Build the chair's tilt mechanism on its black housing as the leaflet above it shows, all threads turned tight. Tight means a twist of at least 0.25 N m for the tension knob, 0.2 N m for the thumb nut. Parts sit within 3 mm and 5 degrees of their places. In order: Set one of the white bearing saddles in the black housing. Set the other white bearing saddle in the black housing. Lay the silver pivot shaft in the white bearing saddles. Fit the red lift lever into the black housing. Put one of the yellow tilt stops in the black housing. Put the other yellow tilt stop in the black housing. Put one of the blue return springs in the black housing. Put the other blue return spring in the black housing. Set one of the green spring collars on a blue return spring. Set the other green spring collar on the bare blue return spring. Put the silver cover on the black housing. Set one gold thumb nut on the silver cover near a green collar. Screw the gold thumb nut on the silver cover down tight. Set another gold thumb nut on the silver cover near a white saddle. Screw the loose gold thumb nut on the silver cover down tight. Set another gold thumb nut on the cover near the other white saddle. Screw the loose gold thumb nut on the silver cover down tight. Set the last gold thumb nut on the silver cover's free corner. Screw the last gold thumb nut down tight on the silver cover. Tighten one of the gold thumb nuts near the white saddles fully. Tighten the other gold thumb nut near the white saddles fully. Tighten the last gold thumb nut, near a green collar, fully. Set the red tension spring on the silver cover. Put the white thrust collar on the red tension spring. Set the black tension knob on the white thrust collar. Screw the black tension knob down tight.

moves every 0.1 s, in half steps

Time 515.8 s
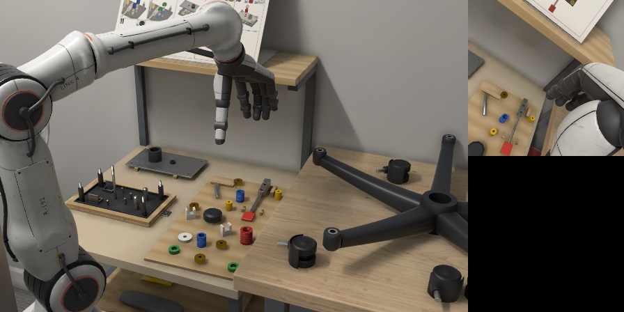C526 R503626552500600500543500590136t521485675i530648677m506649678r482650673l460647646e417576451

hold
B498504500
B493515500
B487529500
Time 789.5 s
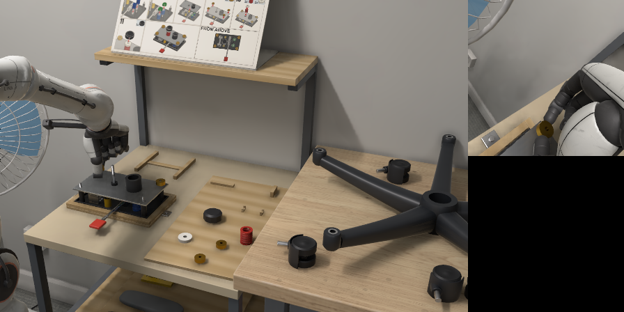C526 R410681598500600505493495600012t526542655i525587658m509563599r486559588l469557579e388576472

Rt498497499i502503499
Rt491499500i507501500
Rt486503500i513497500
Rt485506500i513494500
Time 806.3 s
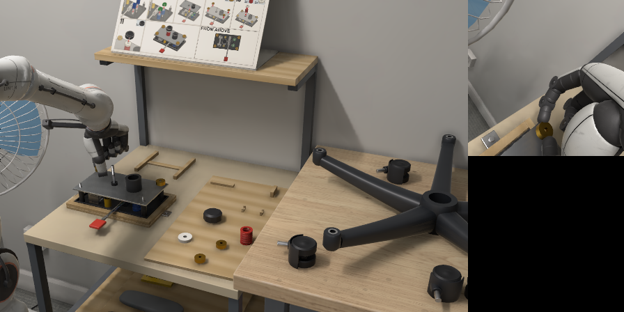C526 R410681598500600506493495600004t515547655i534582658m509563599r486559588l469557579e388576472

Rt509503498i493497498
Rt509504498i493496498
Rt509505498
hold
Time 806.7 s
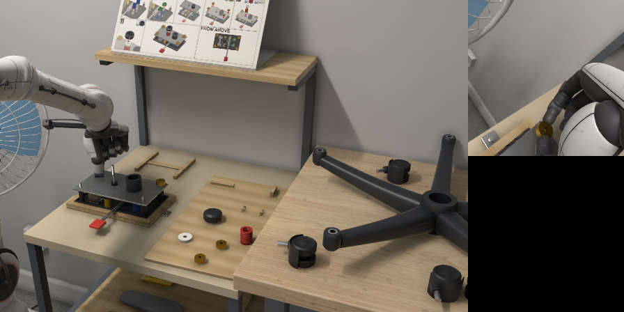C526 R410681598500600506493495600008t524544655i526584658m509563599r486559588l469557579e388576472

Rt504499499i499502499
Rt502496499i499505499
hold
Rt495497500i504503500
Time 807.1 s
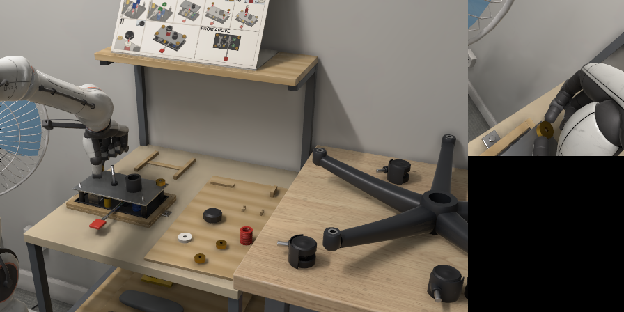C526 R410681598500600505493495600014t526540654i525589657m509563599r486559588l469557579e388576472

Rt489501500i510499500
Rt485504500i514495500
Rt487506500i512494500
Rt494506500i505494500
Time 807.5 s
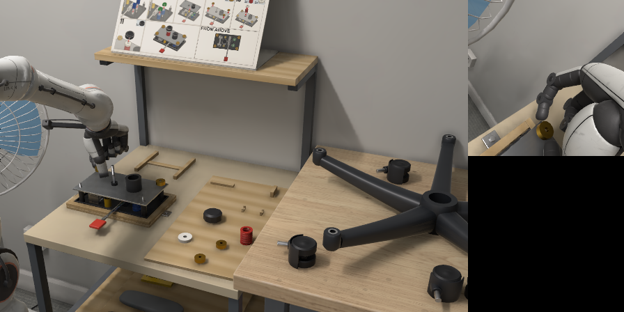C526 R410681598500600505493495600008t509545654i541584657m509563599r486559588l469557579e388576472

Rt501507500i498493499
Rt505508499i495492498
Rt506506499i496494498
Rt505504499i496496498
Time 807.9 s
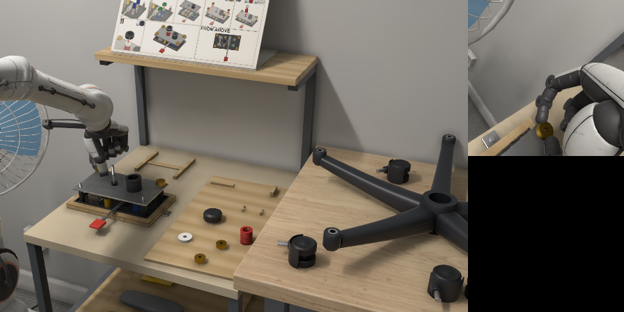C526 R410681598500600505493495600000t511550654i538580657m509563599r486559588l469557579e388576472

Rt506503499i496497498
Rt507502498i495497497
Rt509502498i494497497
Rt509502498i493497497
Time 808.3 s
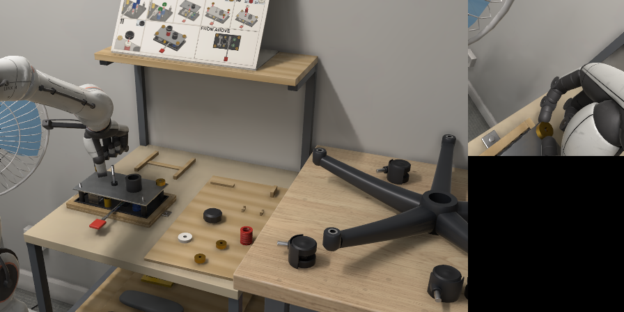C526 R410681598500600505493495600006t516546655i533583657m509563599r486559588l469557579e388576472

Rt510503498i494497498
Rt509505498i495496498
Rt508506498
Rt505500500i498500500
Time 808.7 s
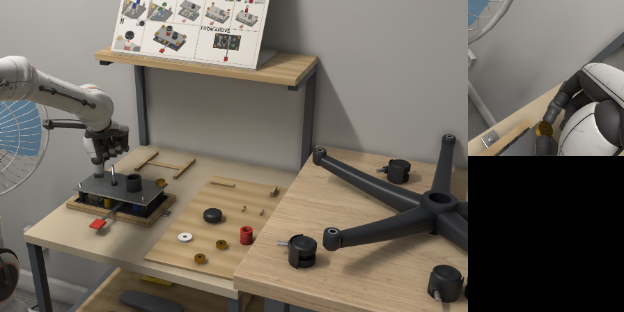C526 R410681598500600506493495600009t524544655i526585658m509563599r486559588l469557579e388576472

Rt503497500i499503500
Rt502496499i499505499
Rt497497499i501503499
Rt491499500i507501500
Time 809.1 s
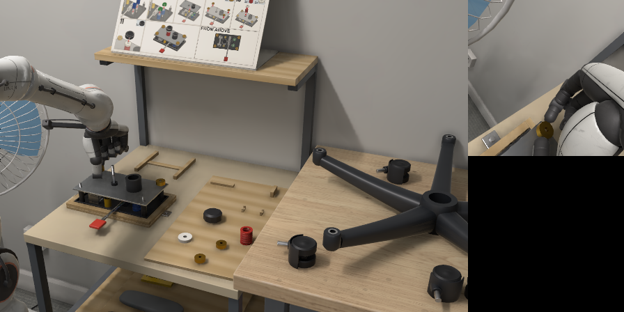C526 R410681598500600505493495600015t524540654i526589657m509563599r486559588l469557579e388576472

Rt486503500i513497500
Rt486506500i514494500
Rt492507500i508494500
Rt499507500i501493499
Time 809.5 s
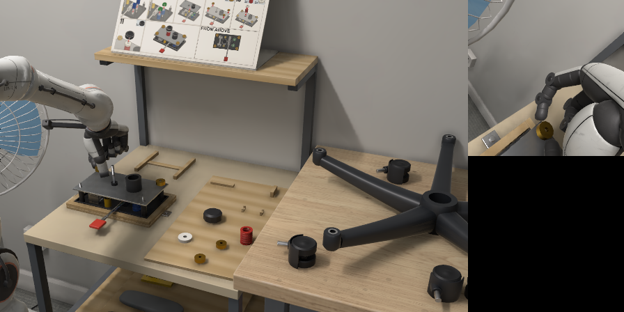C526 R410681598500600505493495600006t509546654i541583657m509563599r486559588l469557579e388576472

Rt504508499i496493498
Rt505507499i495493498
Rt505504499
Ri497496498
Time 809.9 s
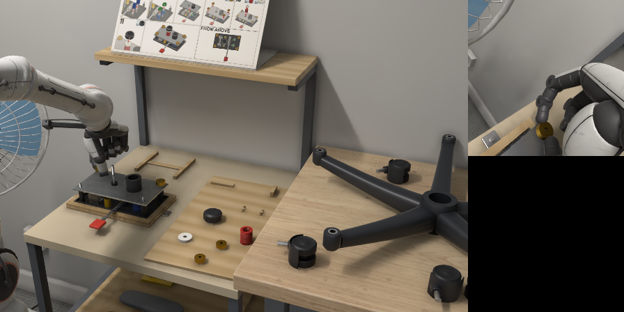C526 R410681598500600506493494600001t512549655i538580657m509563599r486559588l469557579e388576472

Ri496496498
Rt505503498
Rt506503498i496497497
Rt507503498i496497497
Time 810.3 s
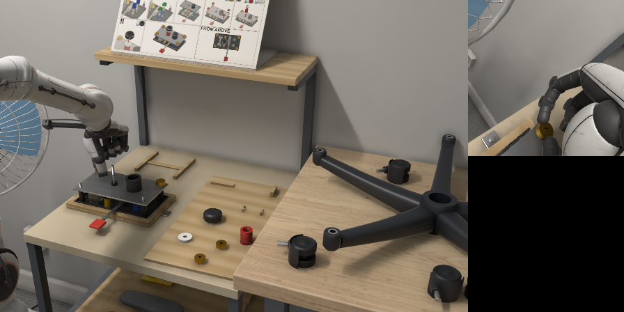C526 R410681598500600505493495600004t514547654i535582657m509563599r486559588l469557579e388576472

hold
Rt506504498i497496498
hold
Rt503503498i499497498
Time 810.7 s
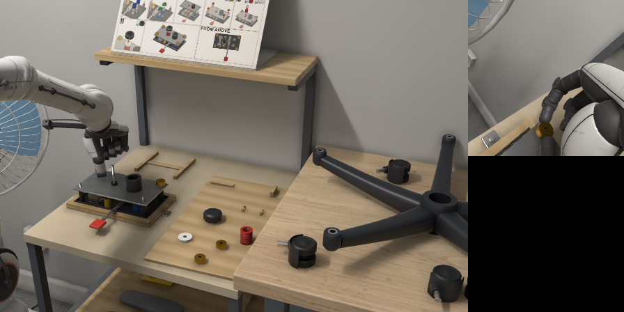C526 R410681598500600505493495600006t517546654i533583657m509563599r486559588l469557579e388576472

Rt500499499i500501499
Rt499496500i501504500
Rt500496500i500504500
Rt503496500i498504500
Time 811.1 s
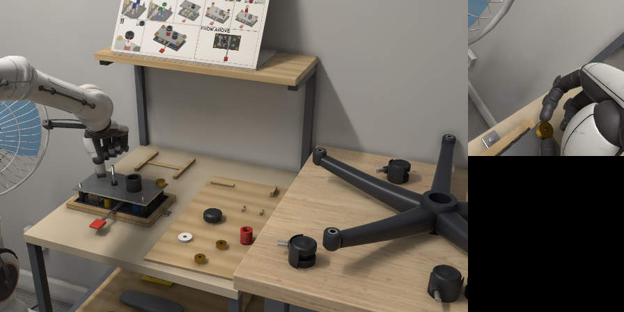C526 R410681598500600505493495600012t516542654i533588657m509563599r486559588l469557579e388576472

Rt506497500i495502500
Rt507498500i494502500
Rt499500500i501500500
Rt500501501i498502500m500499503r500499502l500500501
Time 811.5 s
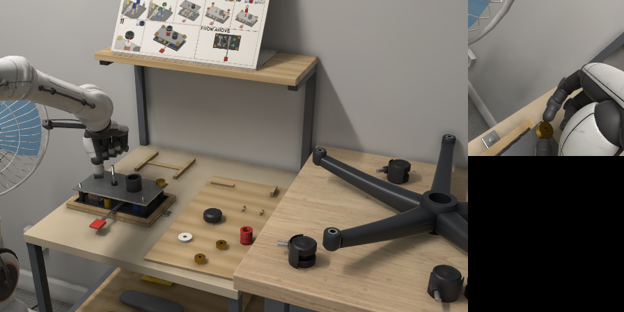C526 R410681598500600505493495600015t521540654i529590657m509563599r486559588l469557579e388576472

Rt502502501i497503500m500499506r499500503l501498504
Ri495502499r499500503l501498504
Rt503500500r500500503l501499504
R501502498499500502500l500500502
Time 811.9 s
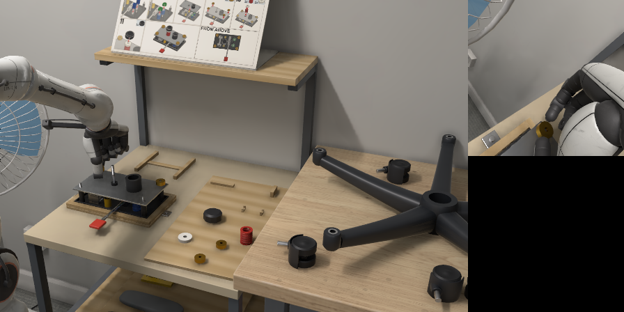C526 R410681598500600505493495600015t524541655i524592656m509562605r486558592l470555584e388576472

Rr500499502
hold
Rr500499501
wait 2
Rt500505500i501495500
hold
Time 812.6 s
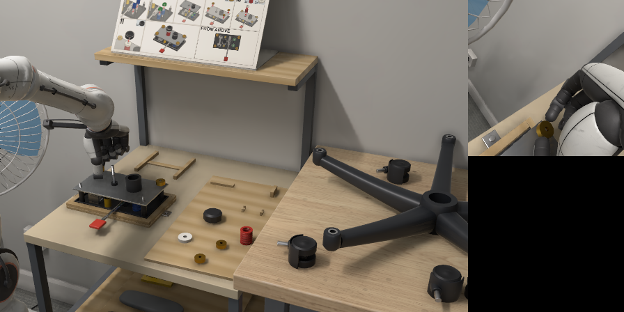C526 R410682598499600505493495600013t525542655i525591656m509562605r486557594l470555584e389576473

hold
Rt500498499i500495500
hold
Rt500500499i500500499
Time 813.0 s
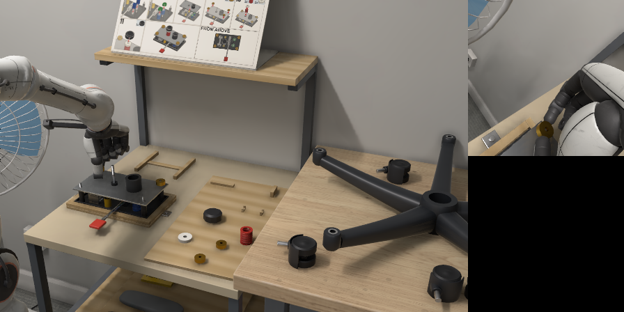C526 R410682599500600505493495600011t524542654i525586657m509562605r486557594l470555584e389576473

Rt500504499i500498498m500500497r500500497l501500497
Rt500503500i500499499m500499495r500500496l501501496
Ri500498500r500500496
Rt500502500m500500496r500501496l500501497
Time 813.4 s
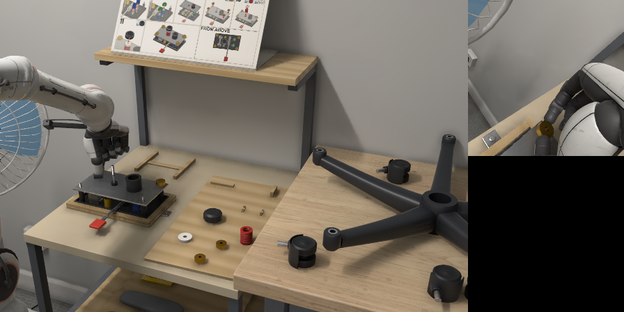C526 R410682598499600505493495600009t524543654i525586656m509561600r486557589l470556581e389576473

Rm500501497l500501497
Rt500503499i500497499m500501497r500501497
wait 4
Rm500500499r499501499l500500499
hold
Rm500500498r500501498
Rt501503499l501500499
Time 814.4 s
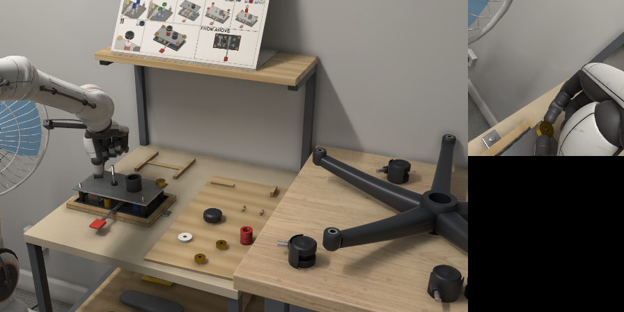C526 R410682598499600505493495600009t524544654i525586657m509562595r486559584l469557577e389576473

Ri501497499
Rm500500499
Rt500504499r499500499l500500499
hold
Rm500501499r500501499l500501499
Ri500496499r500501499
Rt500502499i500498499m500500502r500499502l500499501
Rt500496500i500504500m500499504r500499503l500499503
Rt499495500i502505500m500499505r500499504l501499504
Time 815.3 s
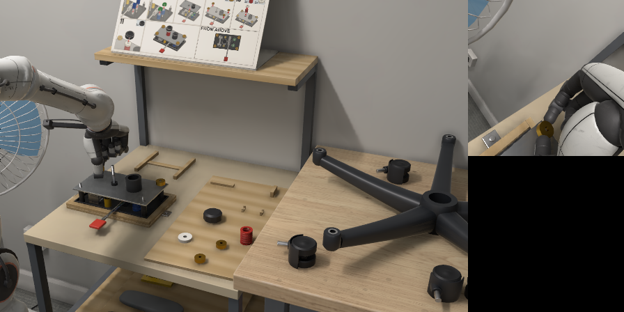C526 R410682598499600505493495600011t524543654i525587657m509562596r486558585l469557577e389576473

Rt494497500i506503500m500500504r500500504
Rt488502500i511499500m500500503l501500503
Rt486505500i513495500m500500503r500500503
Rt490507500i509494500l500500502
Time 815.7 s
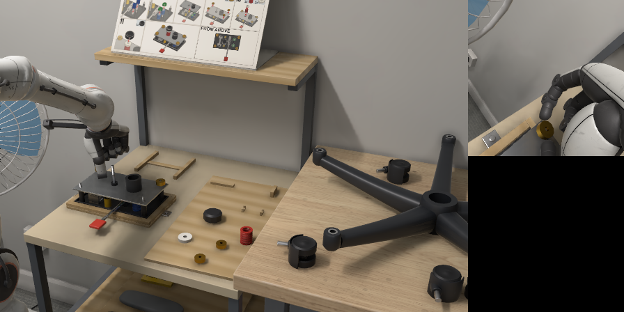C526 R410682598499600505493495600011t512542654i537588657m509562600r486558589l469557581e389576473

Rt497506499i503494499m500500502
Rt503507499i498493498r500500501
Rt505508499i495492498m500500501r500500501l501500501
Rt505505500m500500501r500500501
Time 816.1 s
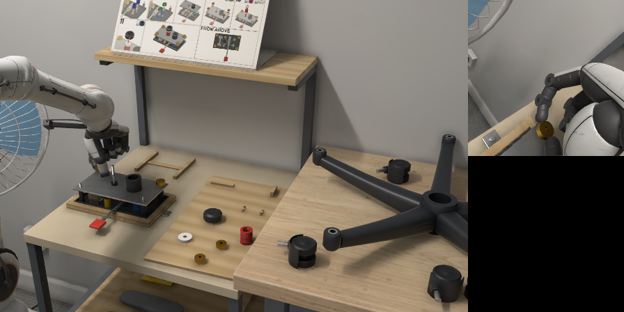C526 R410682598499600505493495600000t510550654i539581656m509562602r486558591l469557582e389576473

Rt505503499i496496498r500500501
Rt506502499i495497498m500501501
Rt507502499i494497498l500500501
Rt509502498i494497497r500499501
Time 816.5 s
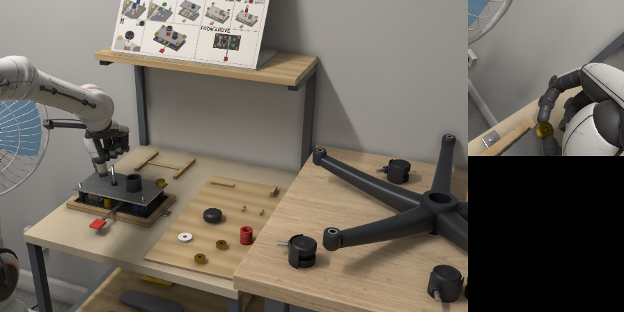C526 R410682598500600505493495600004t514548655i535583657m509563603r486558592l470557583e389576473

Rt509502498i494497497m500500501
Rt509503498i494497498
Rt509504498i495496498
hold
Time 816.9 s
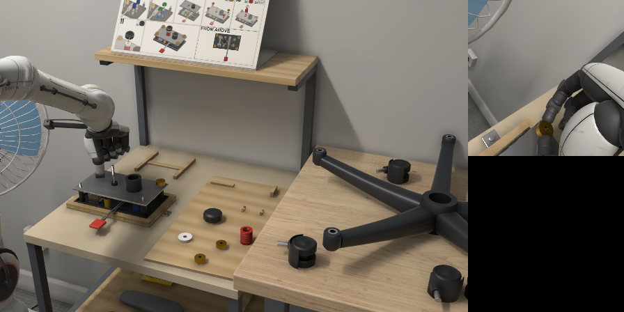C526 R410682598499600505493495600008t522545655i527585657m509563604r486557593l469557584e389576473

Rt504499500i498501500
Rt502496500i499505500
Rt501495500i499505500
Rt497496500i503504500
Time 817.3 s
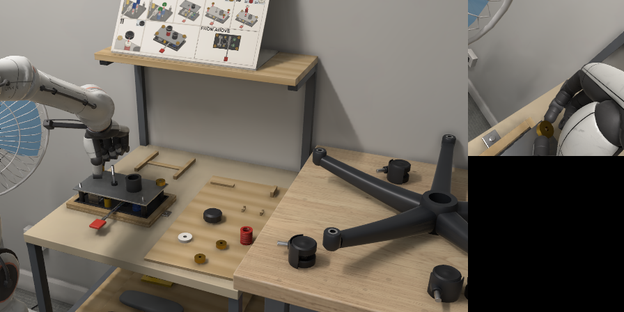C526 R410682598499600505493495600014t526541654i525589657m509563604r486557593l469557584e389576473

Rt490500500i509500500
Rt485504500i514496500
Rt486507500i513494500
Rt492507499i506493499
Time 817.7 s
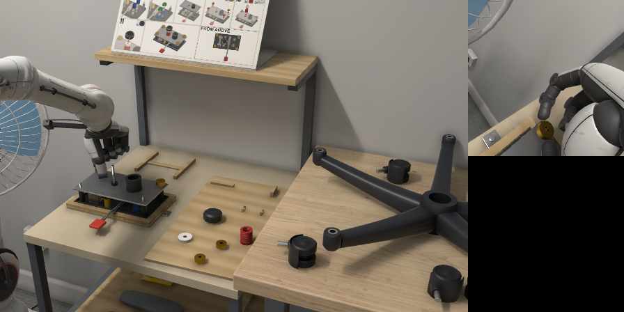C526 R410682598499600505493495600010t511543655i540586657m509563604r486557593l469557584e389576473

Rt500507499i499493498
Rt504508499i495492498
Rt506506500
Rt505503500i497496499
